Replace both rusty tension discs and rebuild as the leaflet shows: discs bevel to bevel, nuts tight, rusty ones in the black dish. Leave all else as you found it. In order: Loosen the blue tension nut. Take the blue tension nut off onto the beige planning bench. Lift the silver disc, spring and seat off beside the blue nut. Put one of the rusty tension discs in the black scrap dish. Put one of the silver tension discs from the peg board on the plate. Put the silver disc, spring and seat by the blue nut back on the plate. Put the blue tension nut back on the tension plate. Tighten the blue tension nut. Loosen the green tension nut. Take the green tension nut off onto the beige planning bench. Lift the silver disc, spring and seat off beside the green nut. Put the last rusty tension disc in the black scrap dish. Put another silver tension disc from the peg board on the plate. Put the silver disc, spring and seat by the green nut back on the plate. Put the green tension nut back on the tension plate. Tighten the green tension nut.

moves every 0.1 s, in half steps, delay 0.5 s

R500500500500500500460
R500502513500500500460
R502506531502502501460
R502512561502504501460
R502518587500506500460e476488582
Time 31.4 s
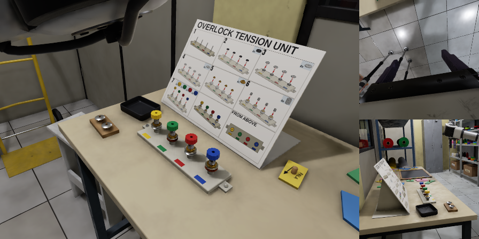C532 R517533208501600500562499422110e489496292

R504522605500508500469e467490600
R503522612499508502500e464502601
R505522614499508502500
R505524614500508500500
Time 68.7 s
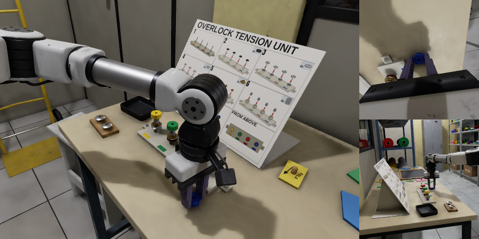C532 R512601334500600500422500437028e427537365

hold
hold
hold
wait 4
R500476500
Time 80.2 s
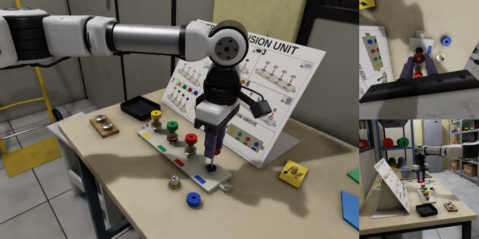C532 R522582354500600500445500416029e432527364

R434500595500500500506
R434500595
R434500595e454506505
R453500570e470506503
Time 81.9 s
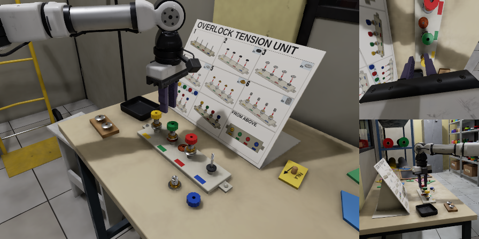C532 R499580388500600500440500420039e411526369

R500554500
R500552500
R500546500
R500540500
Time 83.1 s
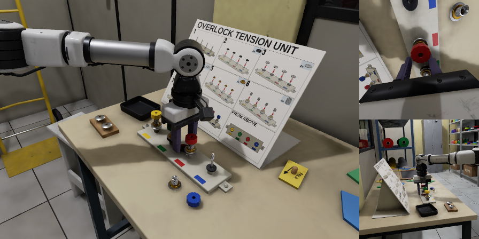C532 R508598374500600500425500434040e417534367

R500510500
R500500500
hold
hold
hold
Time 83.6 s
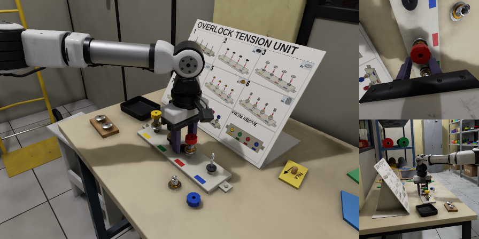C532 R508599374500600500425500434040e417535367

hold
hold
R500500500500500500485
hold
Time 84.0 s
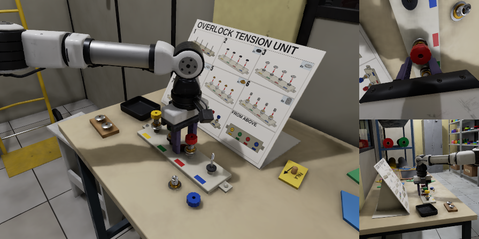C532 R508599374500600500425500434040e417535367

hold
hold
hold
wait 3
R500486500
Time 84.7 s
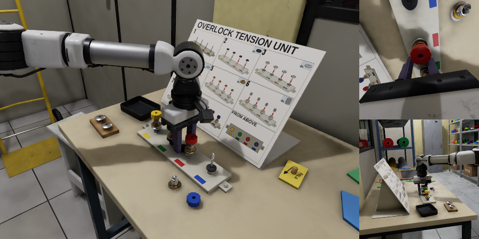C532 R508599374500600500425500434029e417535367

R500470500
R500456500
R500454500
R500450500
R500450500
R500450500
R498452503
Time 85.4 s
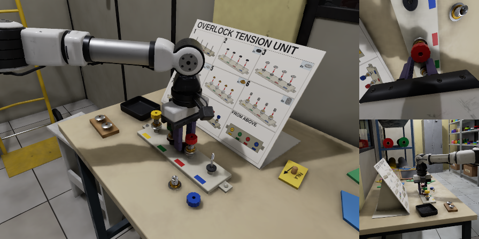C532 R508595374500600500425501434029e417532368

R488462516
R475470536
R458482563
R442492584
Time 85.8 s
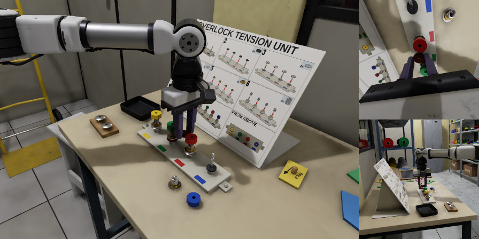C532 R508585374500600500425501434029e417527368

R435500594
R434500595
R434500595500500500500
R434502595
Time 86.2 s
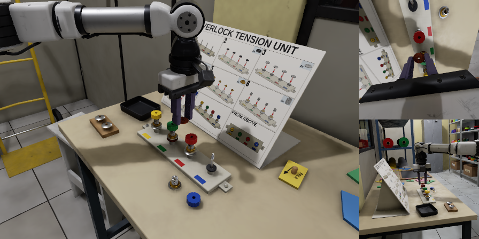C532 R505578379500600500425500434029e413524369

R435506596
R439512592
R449536574
R463560552
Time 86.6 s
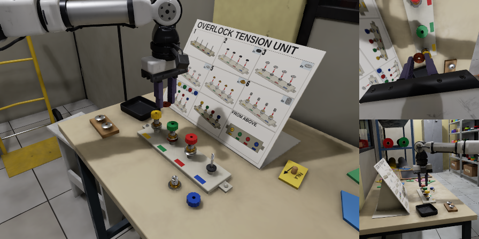C532 R492577398500600500425500434029e405523369

R480564527
R492552511
R499528502
hold
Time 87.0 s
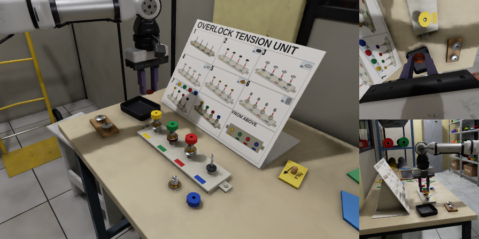C532 R479579417500600500425500434029e401524369

hold
hold
R503512502
R506528505
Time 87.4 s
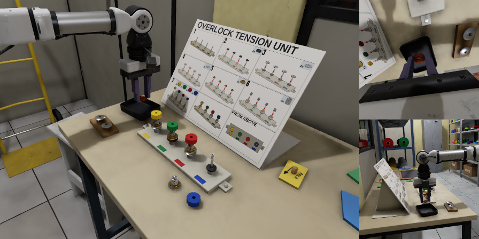C532 R475591422500600500425500434029e401529369

R506544502e508526496
R503546500e505530496
R500532500
hold
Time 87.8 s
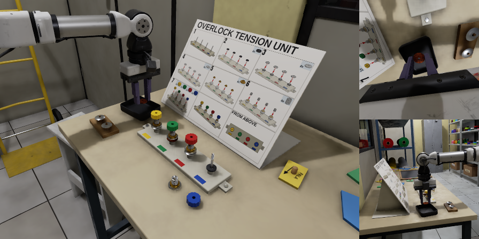C532 R475592422500600500425500434029e402529369

hold
hold
R500502500
R500506500
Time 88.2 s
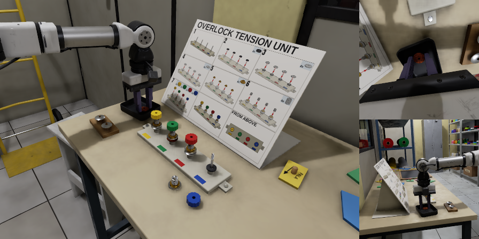C532 R476600423500600500425500434029e403534369

R501508498
R501508498
R500510500
R500500500
hold
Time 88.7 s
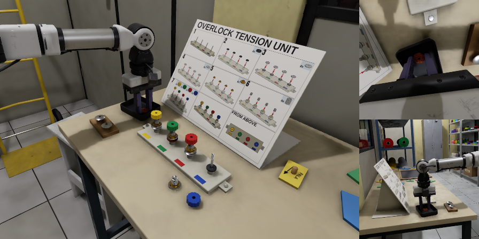C532 R476600423500600500425500434029e403535369

hold
hold
hold
hold
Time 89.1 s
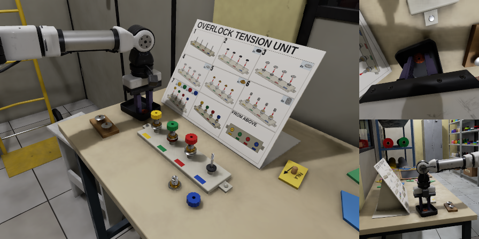C532 R476601423501600501425501434029e403535368

R500500500500500500510
R500498500
hold
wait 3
R500476500
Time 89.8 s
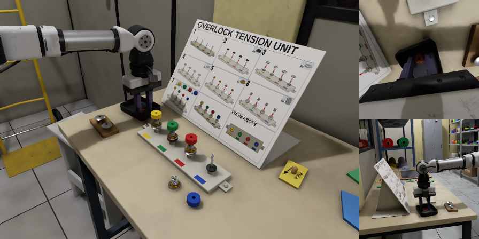C532 R476601423500600500425500434029e403535368

R498452499
R490440490
R478450476
R459466454
R446482435
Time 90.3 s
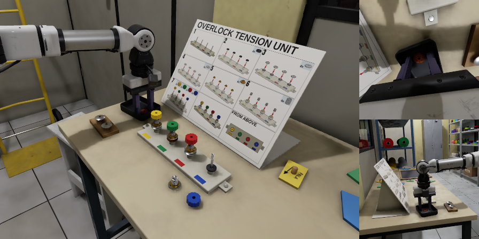C532 R476601422500600500425500434039e403534369

R438492423
R436498422
R438504426
R443508432
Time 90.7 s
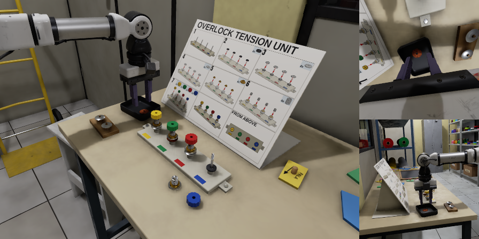C532 R473590419500600501425501434039e395529369

R458514449
R474518468
R488516486
hold
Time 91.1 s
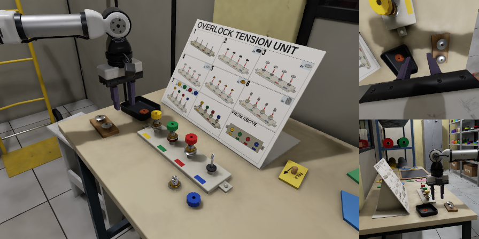C532 R461588404500600501425501434039e376530365

hold
hold
R500512500
R500524500
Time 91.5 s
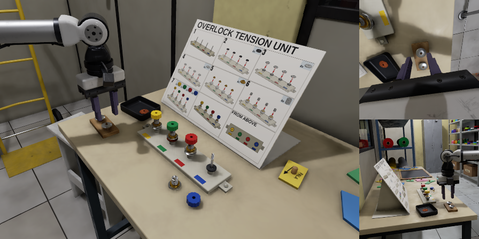C532 R453591395500600501425501434039e368531362

R500530500
R500526500e500520497
R500516500
hold
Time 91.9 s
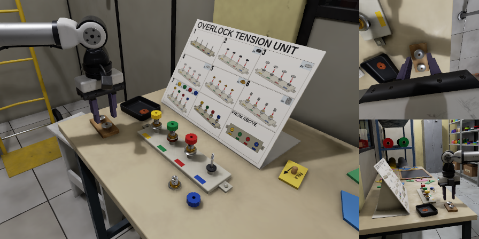C532 R453592395500600500425500434039e368531362

hold
hold
R500500500500500500486
hold
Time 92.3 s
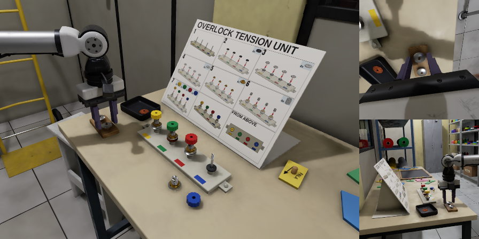C532 R453597395500600500425500434039e369535362

hold
hold
hold
hold
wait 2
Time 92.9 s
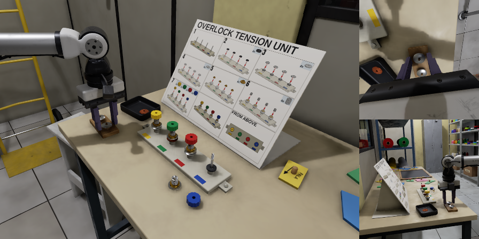C532 R453597395500600500425500434030e369535362

R500482500
R501460498
R509436494500498500500
R521428488500494500500
R546438475500492500500
R568460459500490500500
R587480448500490500500
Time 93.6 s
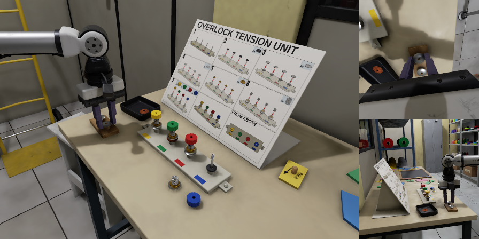C532 R453594395500600500425500434029e368533362

R594492445500490500500
R595498444498492499500
R595500444498492499500
R595500444500490500500e584506511
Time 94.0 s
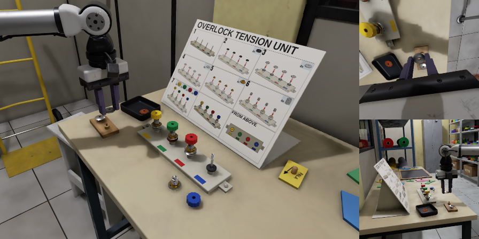C532 R461582390500600500428501430029e374527365

R596500445500490500500
R595500444500490500500
R595500444500490500500
R595500444501490498500
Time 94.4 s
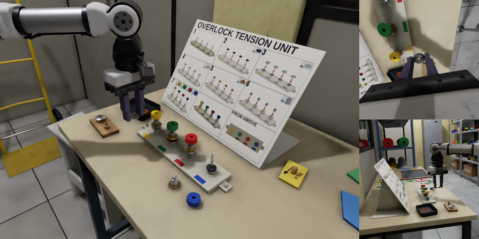C532 R480581379500600500433500426029e390526368

R594500445501492498500
R591502446500492500500
R583506450500492500500
R563514462501492498500
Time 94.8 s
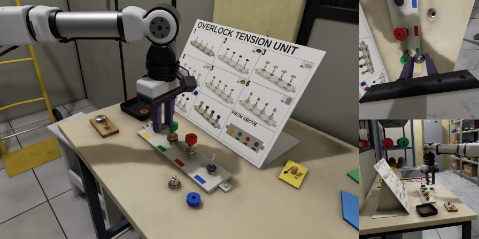C532 R499581367500600500439500421029e409527369

R540518477
R517514490
hold
hold
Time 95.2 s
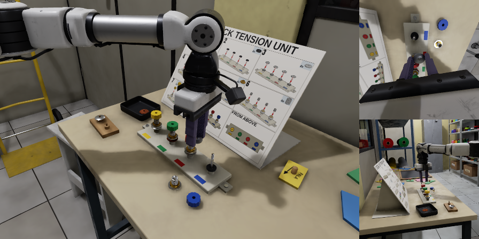C532 R518581356500600500443500418029e428526366

hold
R500502500
hold
R500506500
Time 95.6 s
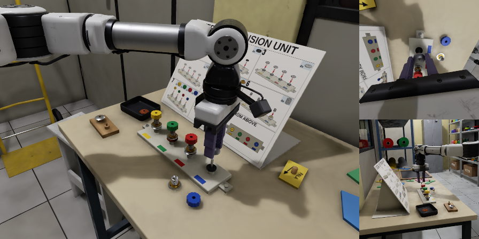C532 R523584353501600500445501416029e433527364

R500508500
R500512500
R500512500
R500510500
R500512500
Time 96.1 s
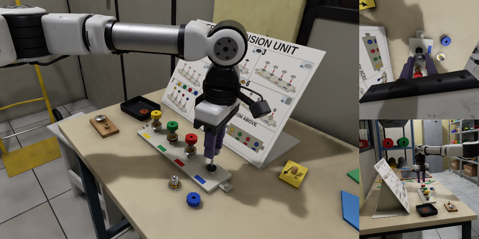C532 R523584353501600500445501416029e433527364

R500510500
R500512500
R500512500
R500512500
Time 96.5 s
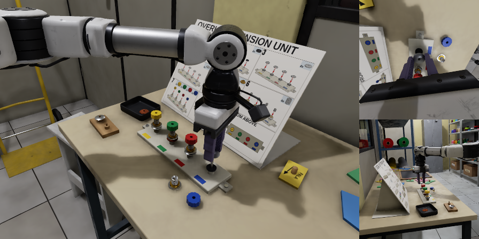C532 R523587353501600500445501416029e433529364

R500510500
R500510500
R500512500
R500512500
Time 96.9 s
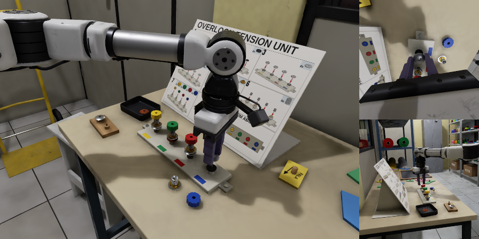C532 R523589353501600500445501416029e433530364

R500512500
R500510500
R500512500
R500510500
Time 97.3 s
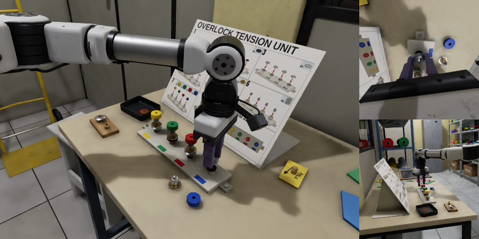C532 R523591353501600500445501416029e433531364

R500512500
R500510500
R500508500
R500504500
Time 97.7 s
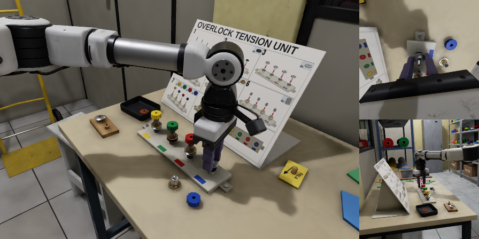C532 R523594353501600500445501416029e433532364

hold
hold
R500502500499498502511
hold
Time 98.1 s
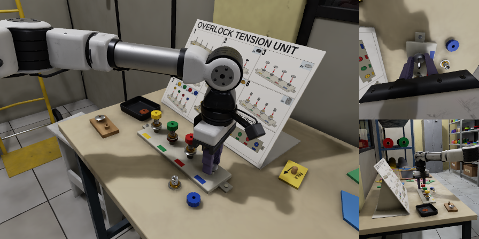C532 R523596353501600500445501416029e433533364

R500502500500500500500
hold
hold
hold
hold
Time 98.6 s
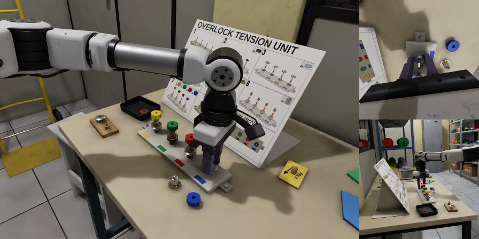C532 R523596353500600500446500416029e433533363

hold
R500488500
R500476500e500498500
R499462502e499490502
R496454499
R482446494500506500500
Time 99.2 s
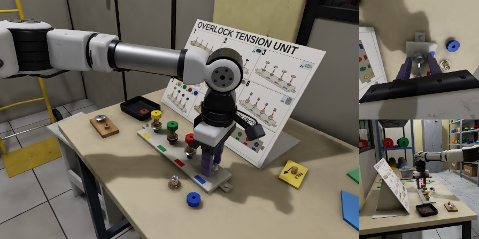C532 R523596353500600500445500416040e433533364

R465442486500512500500
R436462475500518500500
R415488466500520500500
R420524467499520502500
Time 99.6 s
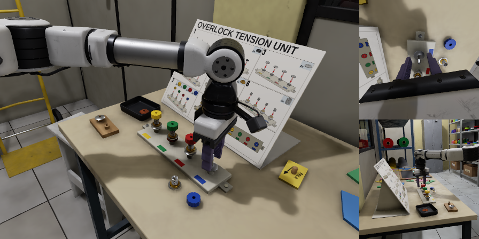C532 R523589353500600500445500416040e432531364

R438550473499518502500
R465560484499514502500
R483550492500510500500
R496528499
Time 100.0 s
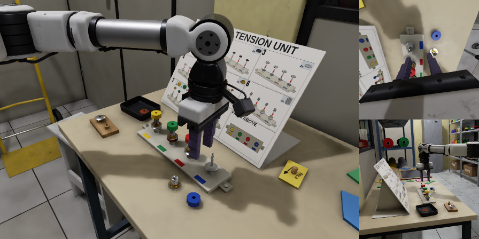C532 R511582348501600501437501423040e422527367

hold
hold
hold
R503518500
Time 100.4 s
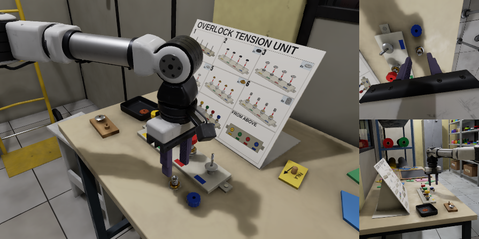C532 R503592345501600500429501429040e414532368

R503536500
R501548498
R500542500
R500526500
R500510500
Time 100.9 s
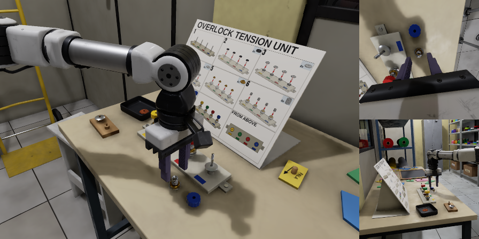C532 R502594345501600500429501430040e414533368

hold
hold
R500500500500500500485
hold
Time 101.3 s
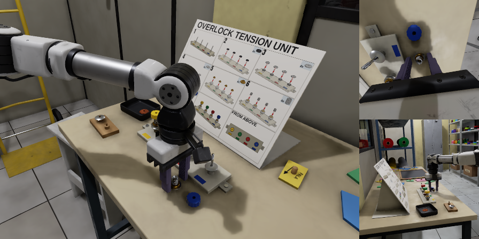C532 R503602345500600500429501430040e415537367

hold
hold
hold
hold
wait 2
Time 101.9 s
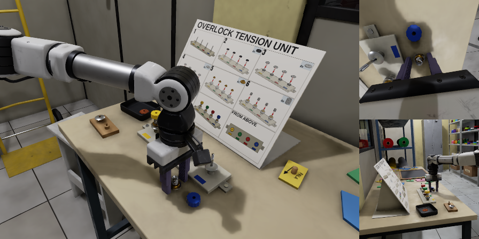C532 R503602345501600500429501430039e415537367

R500474500
R502448501
R505424504500494500500
R515416506500486500500
R535422514499482502500
R556438522499482502500e550476493
